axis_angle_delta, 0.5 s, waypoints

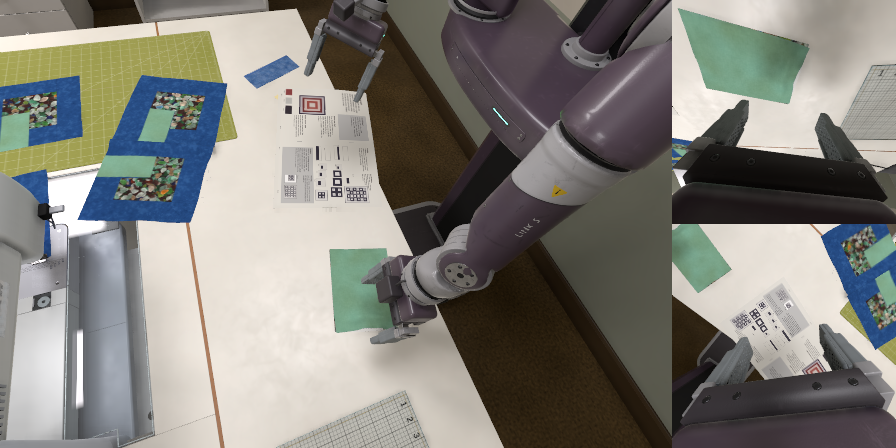R 391 -116 243, 37 17 -91, 74 -65 18, 94. L 436 283 98, 34 -7 -94, 21 98 1, 94. Camera 602 391 676, -23 -43 -87, -94 32 9

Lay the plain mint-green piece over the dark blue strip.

right position: 0.1 0.1 0.0
left position: 0.3 2.6 5.5; rotation: -0.53 0.83 -0.18 0.3
